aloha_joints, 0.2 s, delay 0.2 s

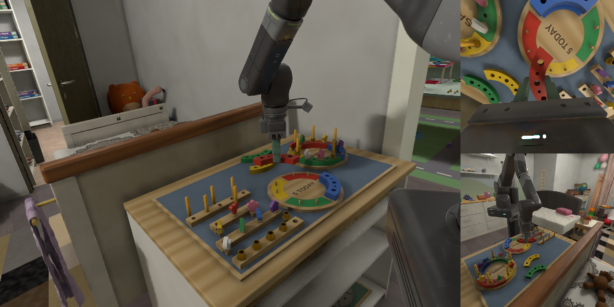R joints -47 62 77 0 41 -57, 484 365 97, 0 0 -100, -97 -24 0, 31. Torso joints 421. Base. Camera -276 232 439, 87 32 -39, 31 -95 -9
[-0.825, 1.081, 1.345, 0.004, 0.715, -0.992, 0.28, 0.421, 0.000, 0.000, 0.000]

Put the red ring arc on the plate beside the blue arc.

[-0.705, 1.112, 1.382, -0.004, 0.648, -1.075, 0.00, 0.421, 0.000, 0.000, 0.000]
